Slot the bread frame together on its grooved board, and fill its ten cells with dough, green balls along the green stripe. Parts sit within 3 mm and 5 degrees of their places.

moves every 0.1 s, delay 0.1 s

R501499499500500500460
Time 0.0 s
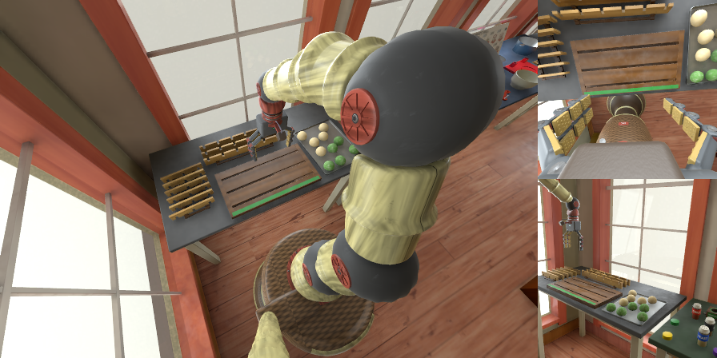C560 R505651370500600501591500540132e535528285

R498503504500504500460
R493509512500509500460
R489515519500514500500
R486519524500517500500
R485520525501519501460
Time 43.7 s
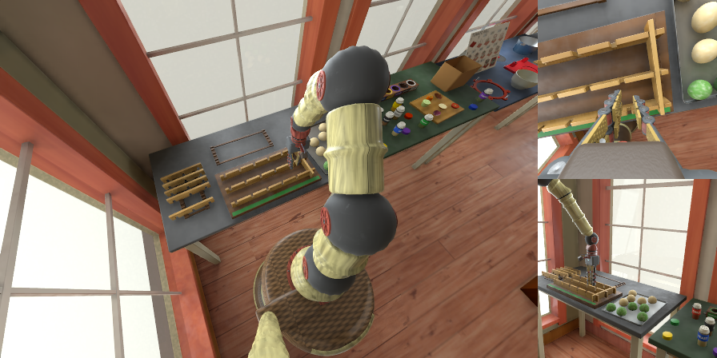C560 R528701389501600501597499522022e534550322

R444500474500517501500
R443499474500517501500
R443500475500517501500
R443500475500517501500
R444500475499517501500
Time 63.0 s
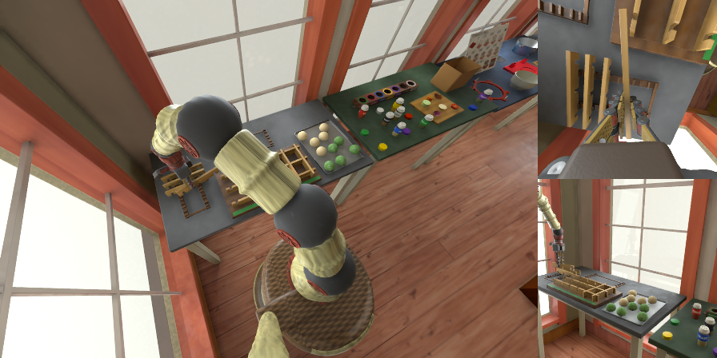C560 R419699360499600500570501429009e482560311

R556499510500479499500
R557499510500479499500
R557499510500480499500
R557500511500480499500
R556500511500480499500
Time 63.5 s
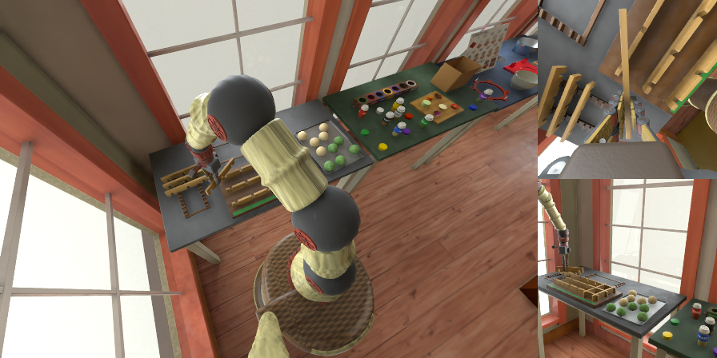C560 R447700365499600500591501458009e496554313

R556500511501479499500
R556499510501479499500
R557499510500479499500
R556499510500480499500
R556499512500480500500
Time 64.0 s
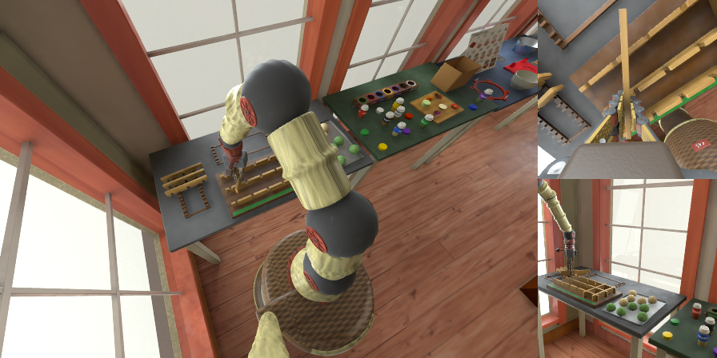C560 R474701371499600500600501493009e510550315

R556500511500480499500
R556500511500479499500
R556500511501479499500
R556499511501479499500
R554499510501481499500
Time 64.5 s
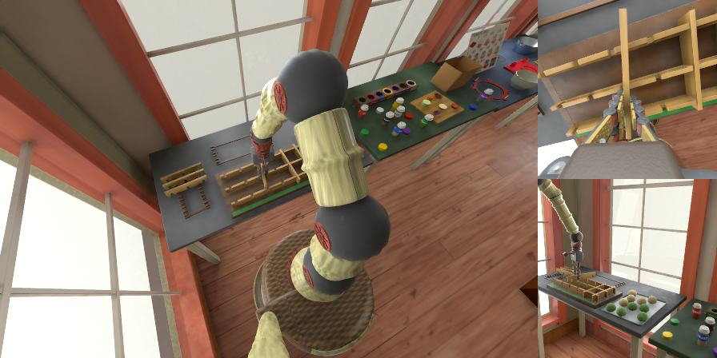C560 R501702377499600500596501528009e523548318

R544499509500484499500
R532499506500488499500
R517499504
hold
hold
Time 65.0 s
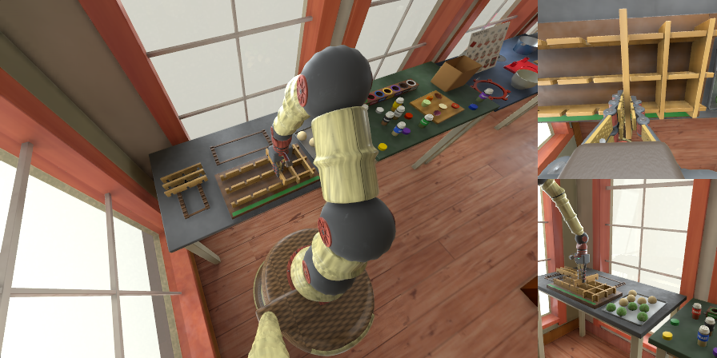C560 R515702380500600500590500544009e529548320

Re498497506
hold
hold
hold
R501503501500499500500
R502510502
